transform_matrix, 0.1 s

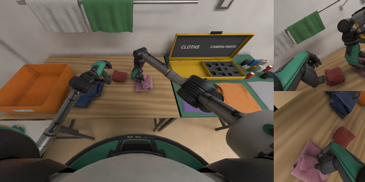R 522 -32 41, 0 -53 -85, -1 85 -53, 5, tips 13 30 125, 22 50 126, 3 51 126, -13 50 122, -28 52 110. L 492 165 169, 49 -20 -85, -87 1 -50, 37, tips 15 -21 124, 21 -73 125, 4 -73 125, -13 -73 122, -27 -75 110. Base. Head 0 54. Camera 93 0 570, 54 0 -84, 0 -100 0
right matrix: -1.000 -0.005 -0.001 0.522 -0.004 0.850 -0.526 -0.032 0.004 -0.526 -0.850 0.041; gripper: 0.005; thumb: 0.013 0.030 0.125; index: 0.022 0.050 0.126; middle: 0.003 0.051 0.126; ring: -0.013 0.050 0.122; little: -0.028 0.052 0.110
left matrix: -0.108 -0.867 0.486 0.492 -0.980 0.010 -0.201 0.165 0.169 -0.498 -0.851 0.169; gripper: 0.037; thumb: 0.015 -0.021 0.124; index: 0.021 -0.073 0.125; middle: 0.004 -0.073 0.125; ring: -0.013 -0.073 0.122; little: -0.027 -0.075 0.110
base: 0.000 0.000 0.000
head: -0.001 0.948

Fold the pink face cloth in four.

right matrix: -1.000 -0.007 -0.007 0.522 -0.003 0.898 -0.441 -0.033 0.009 -0.441 -0.897 0.040; gripper: 0.029; thumb: 0.015 0.023 0.124; index: 0.022 0.071 0.126; middle: 0.003 0.070 0.125; ring: -0.013 0.072 0.123; little: -0.028 0.072 0.110
left matrix: -0.108 -0.867 0.486 0.491 -0.980 0.010 -0.200 0.165 0.169 -0.498 -0.851 0.169; middle: 0.004 -0.072 0.125
